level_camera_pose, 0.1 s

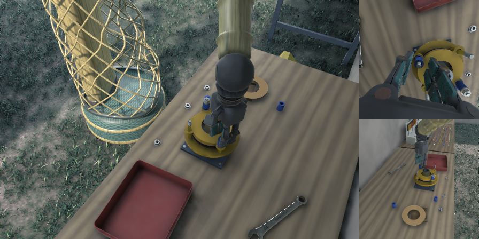R 120 666 496, 0 100 0, -50 0 87, 36. Camera 815, 0 77 64, 100 0 0
R530666374500600500450500587036

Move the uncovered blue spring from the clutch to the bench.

R530669374
